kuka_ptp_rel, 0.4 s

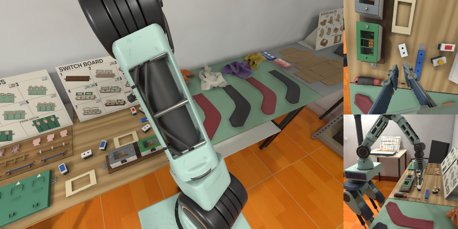R joints -23 33 -28 111 22 42 48, 486 5 93, -1 0 -100, 91 41 -1, 16. Torso joints 334. Base. Camera -8 106 687, 60 -25 -76, -38 -93 0

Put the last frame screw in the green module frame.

PTP_REL {A1 14.92, A2 3.45, A3 12.47, A4 -9.82, A5 -9.78, A6 2.68, A7 -44.46}
